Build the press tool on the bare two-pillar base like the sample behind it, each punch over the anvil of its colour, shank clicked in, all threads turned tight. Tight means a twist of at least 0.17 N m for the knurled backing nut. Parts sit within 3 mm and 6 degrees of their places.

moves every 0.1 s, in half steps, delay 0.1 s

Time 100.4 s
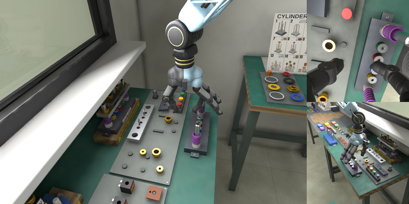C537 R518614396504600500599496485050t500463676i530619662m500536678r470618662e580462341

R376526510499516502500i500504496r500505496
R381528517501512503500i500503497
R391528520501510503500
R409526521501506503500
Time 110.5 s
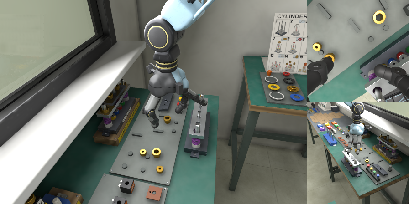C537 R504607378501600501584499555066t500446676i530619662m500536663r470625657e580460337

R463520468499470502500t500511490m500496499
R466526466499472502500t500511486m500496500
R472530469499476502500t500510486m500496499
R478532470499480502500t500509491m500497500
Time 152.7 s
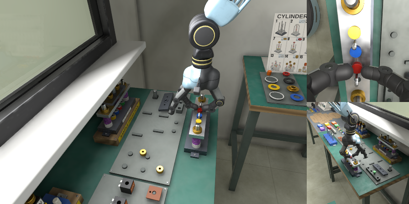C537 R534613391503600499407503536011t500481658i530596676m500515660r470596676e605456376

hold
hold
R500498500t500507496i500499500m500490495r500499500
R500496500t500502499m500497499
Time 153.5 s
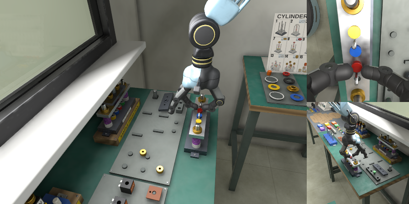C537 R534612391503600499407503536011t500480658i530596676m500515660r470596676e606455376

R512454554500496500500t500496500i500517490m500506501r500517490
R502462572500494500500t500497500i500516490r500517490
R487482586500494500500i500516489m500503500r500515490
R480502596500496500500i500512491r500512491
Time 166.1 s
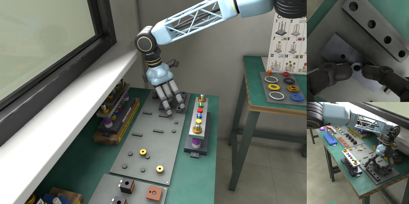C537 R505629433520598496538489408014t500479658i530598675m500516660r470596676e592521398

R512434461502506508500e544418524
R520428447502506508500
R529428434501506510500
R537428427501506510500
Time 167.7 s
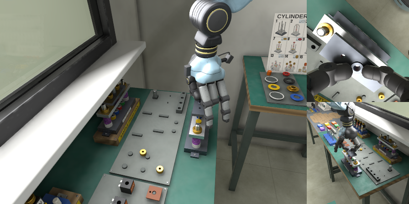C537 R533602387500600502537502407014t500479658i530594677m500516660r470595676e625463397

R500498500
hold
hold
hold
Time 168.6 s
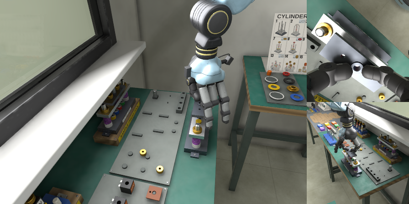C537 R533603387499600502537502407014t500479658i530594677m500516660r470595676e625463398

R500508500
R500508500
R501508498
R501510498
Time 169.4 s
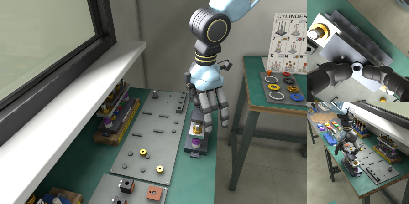C537 R533608387499600502537502407014t500479658i530594677m500516660r470595676e623467399

R500508500
hold
hold
R500498500
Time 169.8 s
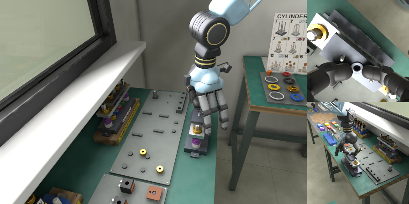C537 R533610387499600502537502407014t500479658i530594677m500516660r470595676e622467400

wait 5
Rt500509494m500485492
R500496500t500501500m500498500
R500492500t500499500m500501500
R500486496500498500500m500500499
R497476480500496500500m500501500
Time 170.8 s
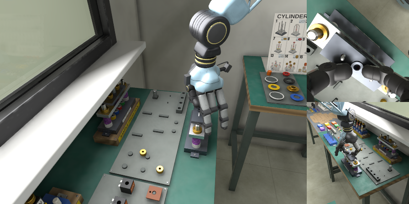C537 R533609387499600502537502407014t500479658i530594677m500517661r470595676e622467399

R491468463500494500500t500498500i500510495m500503500r500510495
R476468444500490500500t500496500i500517491m500506500r500519489
R463476434500488500500i500523486r500520488
R448494428501486498500r500518488
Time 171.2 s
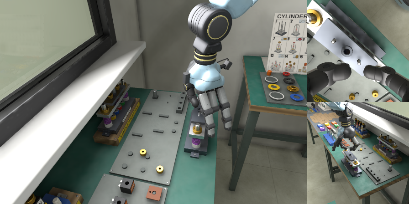C537 R530603379498600502542502409020t500477658i530607670m500520660r470608669e621464396

R438510425501484498500i500511491r500512491e437530477
R428530422500484500500i500507494r500507494
R427546426500484500500i500505495r500504497
R426558428500484500500i500504497
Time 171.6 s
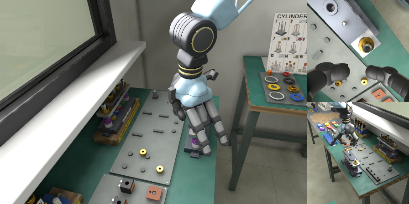C537 R517606364499600502551502414024t500475658i530622659m500522660r470623659e610469391

R426566430500486500500r500501499
R433568439499488502500
R438568446499488502500e436570472
R450560457501490503500e449562477
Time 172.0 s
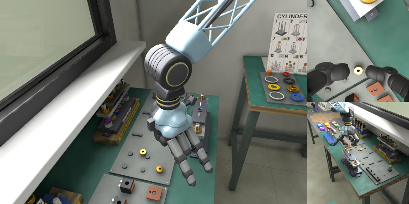C537 R503619351500600501559501419024t500475658i530625657m500522660r470624657e593482384

R461552467501492503500
R478532481
R492516493
hold
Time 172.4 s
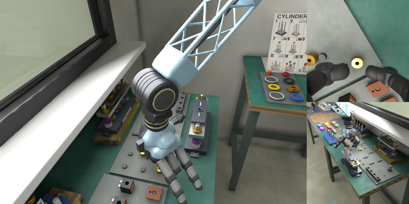C537 R496628345499600502563502422024t500475658i530625657m500522660r470624657e584493380

hold
hold
R502504501
R502510501
R500514500
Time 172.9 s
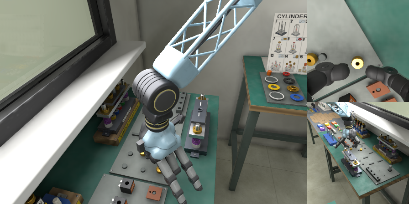C537 R496629345498600502563502422024t500475658i530625657m500522660r470624657e584493380

R500514500
R500512500
R500510500t500502500m500498500
R500506500t500505500m500495500
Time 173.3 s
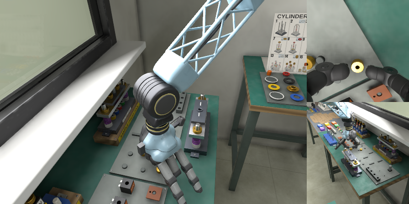C537 R496631345499600502563502422024t500475658i530625657m500522660r470624657e583494380

R500504500t500505500
Rt500505500m500495500
Rm500495500
Rt500499500m500499500
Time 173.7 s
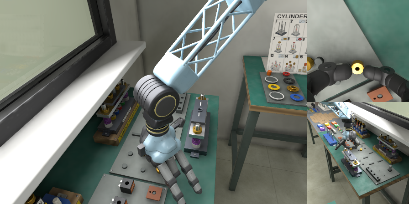C537 R496632345498600501563502422015t500479658i530625657m500518660r470624657e583495380

Rt500502498i500498502m500494497r500498502
Rt500505496i500494505m500490494r500493506
R500496500t500508495i500493506m500487492r500493506
R500490500i500492506r500492506
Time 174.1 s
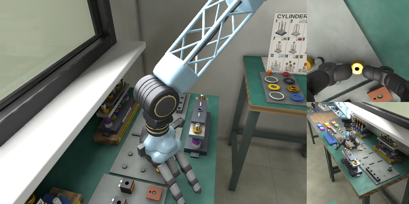C537 R496632345498600501563502422015t500479658i530621660m500517660r470620661e583495380

R507478508501498498500t500509495i500492506m500486493r500492506
R518462521i500492506r500492506
R532446538498494499500i500492505r500492505
R545432552498492499500i500492505r500492505e560450544
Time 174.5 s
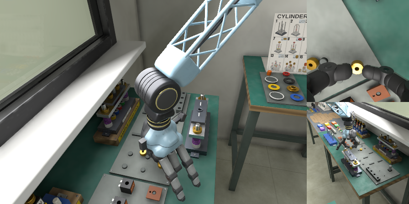C537 R498627348499600502564502423014t500479658i530612667m500517660r470611668e585492381

R554426564500492500500i500492505r500492505e572444548
R562424570500492500500i500492505r500492505
R567426573500490500500
R573432576499490497500
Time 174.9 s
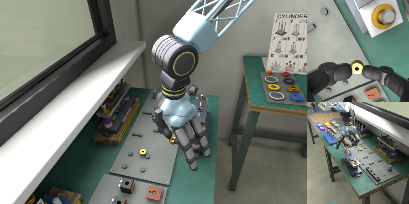C537 R509613361498600502568502427014t500479658i530602674m500517660r470601674e598480389

R574444572499490497500
R575458568499490497500e584464539
R569472561498490499500
R561486551500492500500
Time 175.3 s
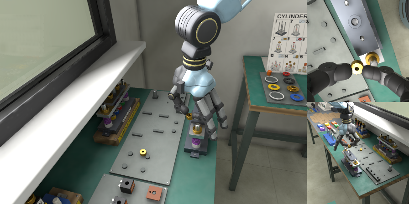C537 R524602374499600501574502432014t500479658i530600675m500517660r470599675e616469397

R544498533
R520504513501498498500
R504506505
hold
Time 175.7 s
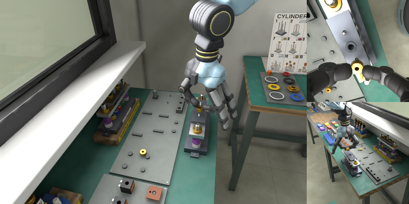C537 R531602380499600501576502435014t500479658i530600675m500517660r470599675e625466401

hold
hold
hold
R501502498
R501506498499500502500
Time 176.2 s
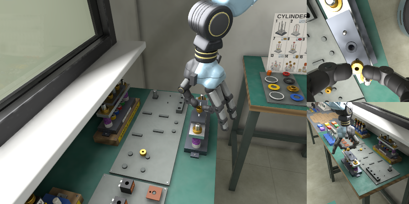C537 R531602380499600501576502434014t500479658i530600675m500517660r470599675e624467400

R501510498
R502512501
R500512500
R500510500
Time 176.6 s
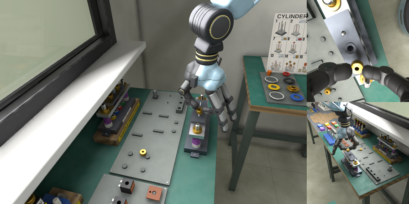C537 R532604380498600501576502434014t500479658i530600675m500517660r470599675e624468401

R500512500
R500512500
R500512500
R500500500
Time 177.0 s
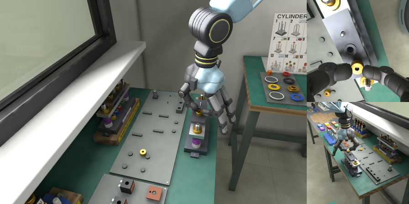C537 R531606380498600501576502435014t500479658i530600675m500517660r470599675e623469401

hold
hold
hold
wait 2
R500500500500538500500
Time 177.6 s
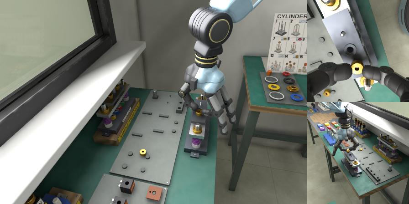C537 R531606380498600501576502435014t500479658i530600675m500517660r470599675e623469401

R500500500500574500500
R498500499499596497500
R498502499497598496500e479478468
R498502499498600499500
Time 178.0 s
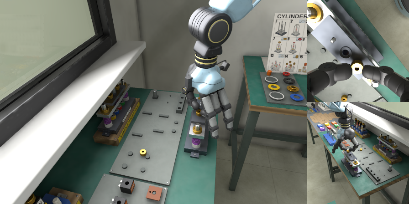C537 R531606380499600501543501410014t500479658i530600675m500517660r470599675e620464396

R500502500500600500500
R500502500500600500500e479474463
R500502500500602500500
R500502500500604500500
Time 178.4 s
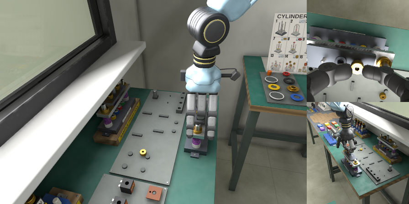C537 R531606380500600501475501403014t500479658i530600675m500517660r470599675e616459389

R500502500500604500500
R500502500500604500500
R499502502500604500500e477482458
R499502502500608500500
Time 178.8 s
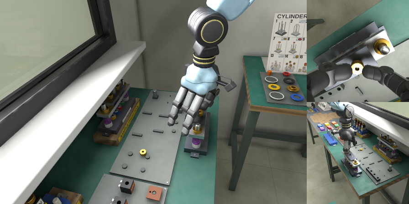C537 R531606380500600500417500444014t500479658i530600675m500517660r470599675e611454380

R500502500500608500500
R500502500500610500500
R502502501500610500500
R502502501500612500500
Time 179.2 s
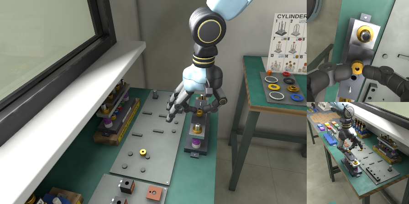C537 R531606380500600500401500516014t500479658i530600675m500517660r470599675e607450370

R502502501500614500500e476488453
R502502501500614500500
R502502501500596500500t500505498m500492496
R500502500501558498500t500501500m500499500
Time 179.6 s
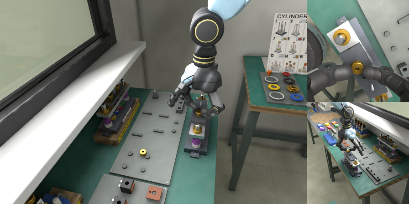C537 R531606381500600499442500582014t500479658i530600675m500517660r470599675e602447361

R500502500501502498500t500499500m500501500
R500502500500442500500
R500500500500400500500t500498500m500502500
R501500498500386500500t500498500m500502500e528512556
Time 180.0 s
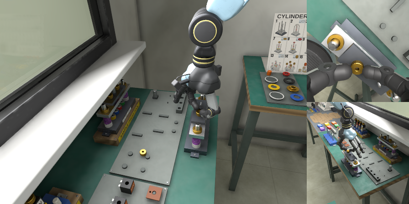C537 R531606381500600500450500587016t500479658i530600675m500517660r470599675e601447359

R499500497500386500500t500496500i500502499m500504500r500502499
R500500500500388500500t500498500i500513492m500504500r500513492
R500500500500388500500i500518488r500515490
R498500499498390499500i500518487r500515490
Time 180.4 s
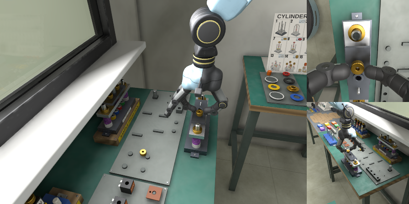C537 R531606380500600500403500526022t500476658i530603673m500521661r470603673e606450369

R501500498498392499500i500512490r500514490
R500500500500394500500i500508494r500510492e526522553
R501500498500394500500i500505496r500506494
R500500500500396500500r500503497
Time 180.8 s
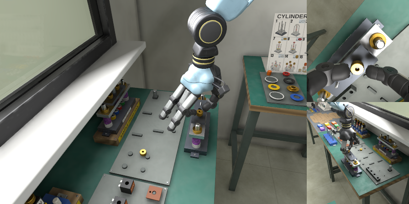C537 R531606380501600500413501451024t500475658i530622659m500522661r470621660e611454379

R502502501500398500500r500502498
R501500498499398502500
R501500498498398499500e525530546
R500500500500400500500
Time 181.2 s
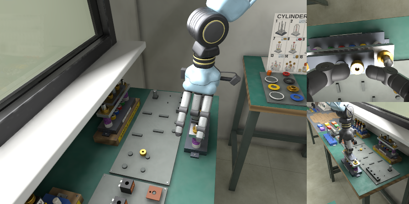C537 R531606380500600501467501406024t500475658i530625657m500523661r470624657e615459388

R502502501500402500500
R503500499500402500500e523532542
R503500499500402500500
R501500503500402500500
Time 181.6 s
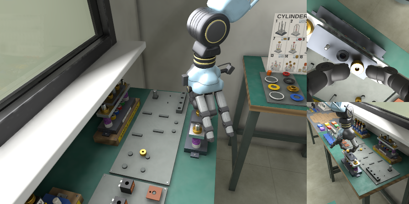C537 R531606380500600500535500407024t500475658i530625657m500523661r470624657e620465396

R500500500500404500500
R500500500500406500500e519536533
R502500501500406500500t500502500m500498500
R502500501500406500500t500505500m500494500
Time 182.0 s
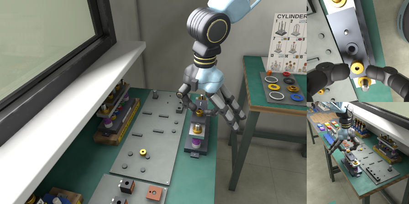C537 R531606380500600500586500449024t500475658i530625657m500523661r470624657e624471403

R500500500500406500500e515534526
R500502500500424500500t500504500m500494500
R499502502500458500500t500499500m500494500
Rt500500499m500497498
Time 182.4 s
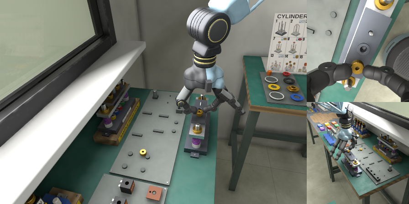C537 R531606380500600500600500510015t500479658i530625657m500518661r470624657e627478409

Rt500504497i500497502m500493495r500496503
R500502500t500507496i500493506m500488493r500494505
R500500500500504500500t500508496i500493506m500486492r500492506
R500500500500534500500i500492506m500485492r500492506
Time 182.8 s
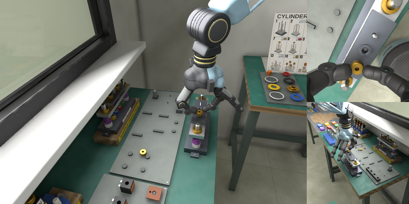C537 R531606380500600500599500515015t500479658i530621660m500517660r470621660e627479409

R500500500500568500500i500492506r500492506e490480485
R499500497500590500500t500508496i500492506r500492505
R498502499500594500500i500492505r500492505
R498502499498594499500i500492505r500492505
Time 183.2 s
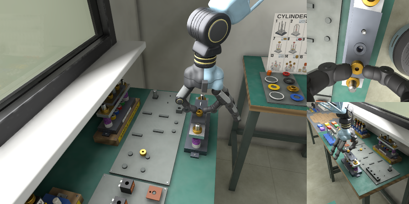C537 R531606380500600500597501477015t500479658i530612667m500517660r470611667e626475406

R498502499498594499500i500494504r500493504e485472474
R498502499500596500500i500494504r500493504
R498502499500596500500i500496502r500493504
R498502499500596500500i500499500r500494503e480472466
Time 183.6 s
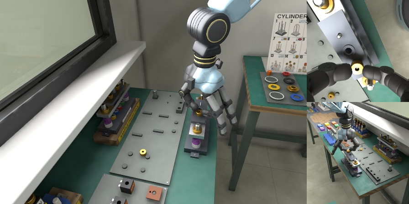C537 R531606380500600500563500422015t500479658i530604673m500517660r470602672e622468400

R498502499500598500500i500500499r500494503
R498502499500600500500i500498501
R498500499500600500500i500496502
R497500501498600499500i500495502e477476463
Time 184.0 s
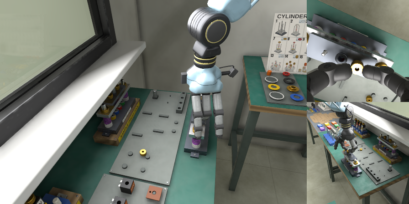C537 R531606380499600500499500400015t500479658i530601674m500517660r470595676e618462392

R497502501498600499500
R497502501500602500500i500497501
R497500501500604500500e476476455
R499502502500606500500
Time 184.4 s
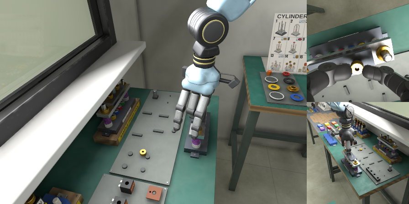C537 R531606380500600500435500424015t500479658i530596676m500517660r470594676e613456384

R499502502500606500500
R500500500500606500500
R500500500500608500500e476484455
R500502500500610500500
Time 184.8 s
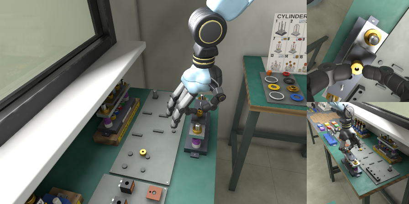C537 R531606380500600500401500488015t500478658i530595676m500517661r470594676e608452374

R500502500500610500500
R500500500500610500500
R502500501500612500500
R500502500501610498500t500507496m500488494
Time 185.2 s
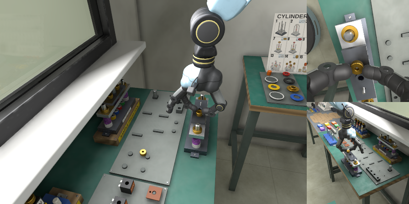C537 R531606381500600500421500561015t500478658i530595676m500517661r470594676e604449365

R500502500501580498500t500503499m500495498
Rt500499500m500500501
R501502498502470501500m500501500e509502516
R499502497500416500500t500499500
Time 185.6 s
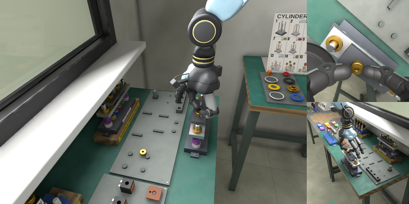C537 R531606381501600500465501594015t500478658i530595676m500517661r470594676e599447357

R500500500500388500500t500498500m500502500
R500500500500386500500t500497500m500503500
R501500498500388500500t500497500i500504498m500504500r500504498
R501500498500388500500t500499500i500515492r500515492
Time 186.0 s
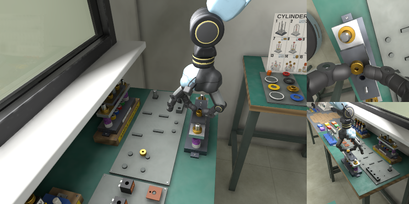C537 R531606381500600501415500553019t500477658i530595676m500519661r470594676e604449366

R500500500498388499500i500517491r500517491e528520556
R500500500498392499500i500516490r500516490
R500500500500394500500i500515489r500514490
R500500500499394502500i500512491m500500499r500512491
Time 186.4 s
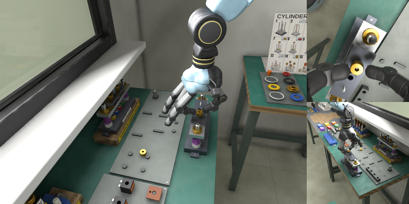C537 R531606380501600500402501478023t500475658i530612667m500522661r470611667e609453376

R501500498500394500500e526526553
R502502501500396500500i500504497r500505496
R500500500500398500500
R501500498500400500500
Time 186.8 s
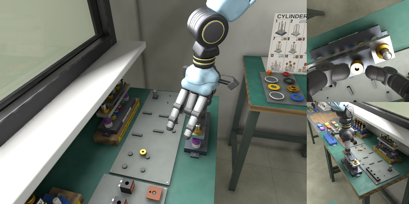C537 R531606380500600501443500418023t500475658i530624658m500522660r470623658e614457386

R501500498500402500500i500501499r500501499
R502502501500402500500e524534545
R500500500500402500500
R502500501500404500500i500502498
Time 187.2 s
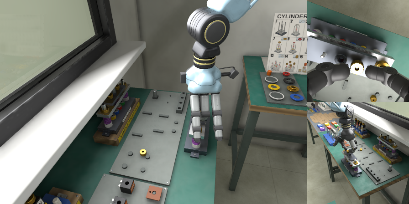C537 R531606380500600500509500400023t500475658i530623658m500522660r470624657e618463394

R500500500500406500500
R501500498500406500500e519536536
R502500501500406500500
R502500501500406500500
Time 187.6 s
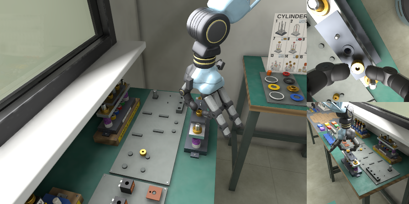C537 R531606380500600500569500428023t500475658i530623659m500522660r470625657e622469401

R500500500500406500500t500503500i500502498m500498500
R500500500500408500500t500505500m500495500e514536528
R499502502500408500500t500505500
R500500500500432500500t500504500m500495500
